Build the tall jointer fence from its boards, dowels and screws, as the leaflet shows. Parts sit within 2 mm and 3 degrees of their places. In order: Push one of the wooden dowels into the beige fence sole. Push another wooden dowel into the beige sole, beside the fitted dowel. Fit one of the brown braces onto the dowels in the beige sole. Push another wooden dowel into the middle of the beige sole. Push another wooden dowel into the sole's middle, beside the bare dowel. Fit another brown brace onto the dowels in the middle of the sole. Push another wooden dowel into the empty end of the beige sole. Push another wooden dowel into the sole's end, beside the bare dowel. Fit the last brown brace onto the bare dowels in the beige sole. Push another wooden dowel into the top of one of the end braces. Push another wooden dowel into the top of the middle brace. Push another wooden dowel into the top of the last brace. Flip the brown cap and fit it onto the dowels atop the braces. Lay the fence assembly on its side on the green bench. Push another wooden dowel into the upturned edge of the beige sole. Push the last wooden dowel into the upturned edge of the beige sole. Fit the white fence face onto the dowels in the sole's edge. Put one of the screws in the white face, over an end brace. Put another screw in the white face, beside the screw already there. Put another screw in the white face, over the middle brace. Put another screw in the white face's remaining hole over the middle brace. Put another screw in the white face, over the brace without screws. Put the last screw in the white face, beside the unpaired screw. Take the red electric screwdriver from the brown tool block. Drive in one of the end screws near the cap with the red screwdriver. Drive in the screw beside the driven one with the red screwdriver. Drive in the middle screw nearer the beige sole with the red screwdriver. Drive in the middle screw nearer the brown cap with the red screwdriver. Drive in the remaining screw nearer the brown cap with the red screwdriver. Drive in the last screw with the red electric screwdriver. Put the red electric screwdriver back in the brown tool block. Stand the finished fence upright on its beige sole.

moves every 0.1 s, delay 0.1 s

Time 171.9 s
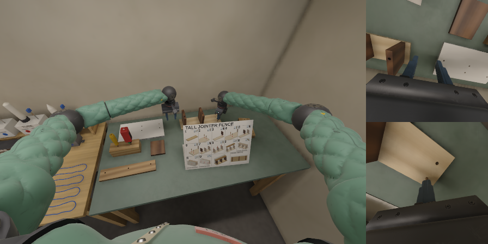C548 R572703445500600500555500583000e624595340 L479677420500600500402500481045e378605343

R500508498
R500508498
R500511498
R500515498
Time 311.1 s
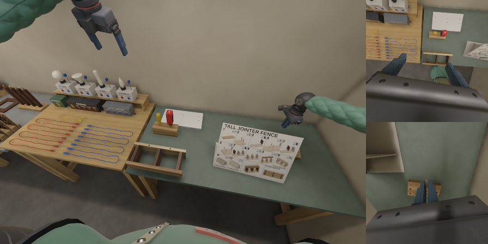C548 R661670399501600502505498600006e684576278 L435549385501597526594507468100e330545317

R436486515501500500500
R433490510e482507532
R430494504e481508532
R430496500e480511531
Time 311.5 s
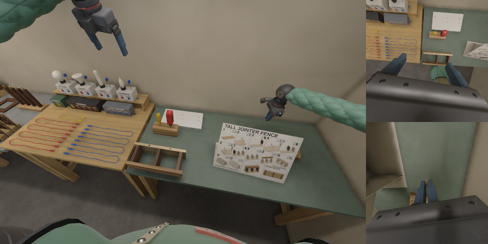C548 R634664407501600503505497600006e679578290 L435550385501597526594507468100e331545317

R432499498501500500500e479512531
R431499499e477510533
R431499499
R433499499
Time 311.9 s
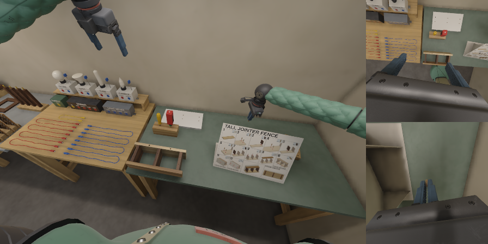C548 R605663407501600504505496600006e672581300 L435550385501597526594507468100e331545317

R432498499
R432498499501500500500e467512536
R432499498e465511536
R432499498e462512536
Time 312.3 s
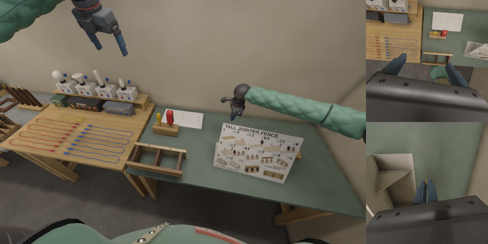C548 R576663407501600505505495600006e661585313 L435550385501597526594507468100e331545316

R431499499501500500500e458514537
R433498499e457513535
R432499497e454513534
R433499494501500500500e453513531
